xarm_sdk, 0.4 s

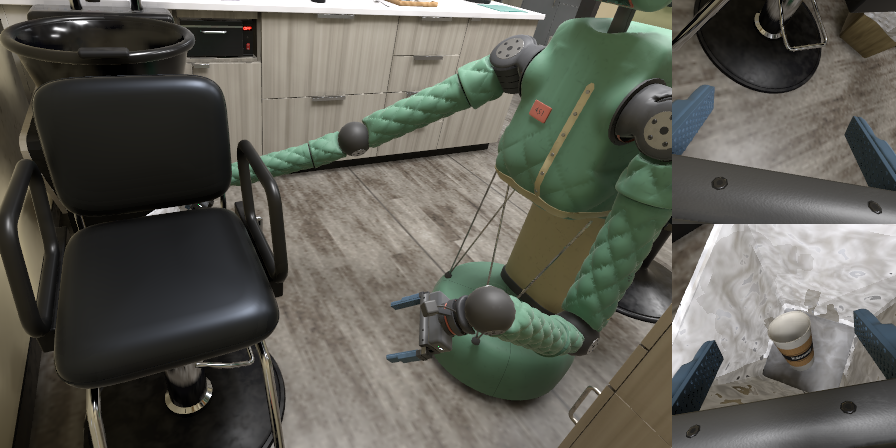R 1013 -689 340, 61 -20 -76, -32 -95 0, 110. L 687 229 588, 51 -54 -67, -50 -82 28, 110. Camera 1103 694 1272, -38 -72 -58, -91 40 9
right.set_servo_cartesian([1013.5, -688.6, 339.6, -179.7, -40.2, -18.7])
right.set_gripper_position(850)
left.set_servo_cartesian([687.3, 228.6, 587.8, 157.6, -43.5, -15.9])
left.set_gripper_position(850)

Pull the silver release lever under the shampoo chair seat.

right.set_servo_cartesian([974.0, -688.9, 365.9, -179.7, -40.7, -18.3])
left.set_servo_cartesian([687.0, 228.5, 587.7, 157.5, -43.5, -15.8])
